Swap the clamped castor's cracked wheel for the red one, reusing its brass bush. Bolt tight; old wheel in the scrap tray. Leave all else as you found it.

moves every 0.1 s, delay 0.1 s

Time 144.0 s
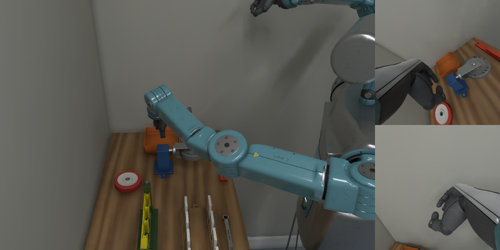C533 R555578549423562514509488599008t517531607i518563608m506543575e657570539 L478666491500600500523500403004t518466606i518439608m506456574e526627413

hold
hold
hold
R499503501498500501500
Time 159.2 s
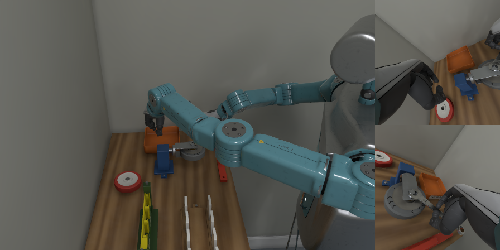C533 R518692525489599496424494564002t518534606i518558608m507545563e601659553 L473667495500600500550500413004t518466606i518439608m506456574e529623418

hold
hold
hold
hold
R499500501499498499500t501506497i501494497
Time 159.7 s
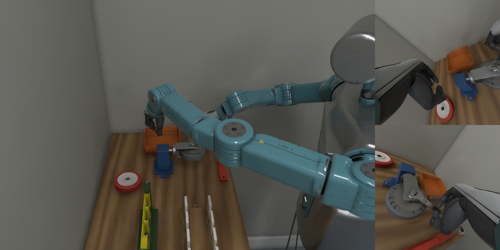C533 R518692525489599496424494564002t518534606i518558608m507545563e601660553 L473667495500600500550500413004t518466606i518439608m506456574e529623418

R498500501499496498500
R498499502499495499500
R498499502499495499500
R498500502499496498500
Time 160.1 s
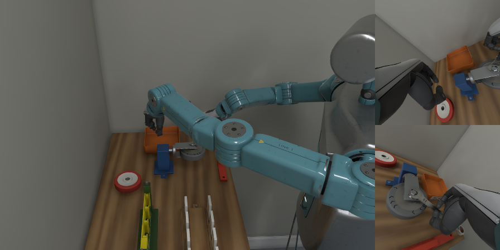C533 R517692525491599494420496559002t518534606i518558608m507545563e602659554 L473667495500600500550500413004t518466606i518439608m506456574e529623418

R498500502499496498500
R497499502499497499500
R497499502499497500500
R496499503500497501500
